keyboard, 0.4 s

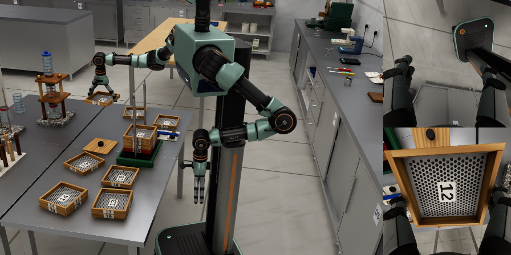R -484 843 1994, 0 100 0, -95 0 30, 126, tips 0 -83 141, 12 82 142, -12 82 141. L 69 923 1251, 0 100 0, -1 0 100, 126, tips 0 75 145, 12 -74 147, -12 -74 147. Base. Camera 1085, 2 45 89, 100 -4 0

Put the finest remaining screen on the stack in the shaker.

R> d1 B -38 104 -0.1
